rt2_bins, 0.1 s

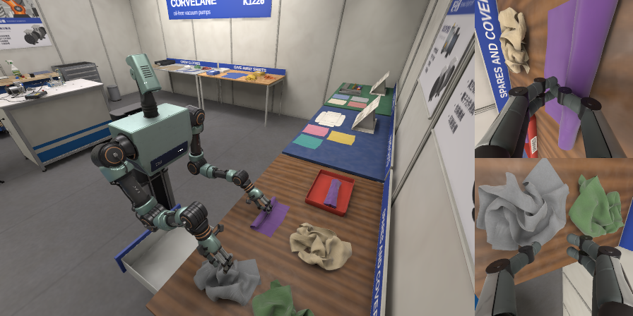R 573 -217 957, 40 1 -91, 91 1 40, 40, tips 0 -29 146, 12 28 147, -12 28 146. L 560 223 842, 76 0 -65, -65 0 -76, 0, tips 0 2 144, 12 -3 146, -12 -3 146. Base. Camera 874 -543 1716, -46 70 -55, 84 55 -2

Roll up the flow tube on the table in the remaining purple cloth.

0 128 128 128 128 128 128 175 128 128 128 128 128 128 128 128 128 131 128 128 128 128 128 255 128 128 128 128 128 128 128 128 128 128 128 128
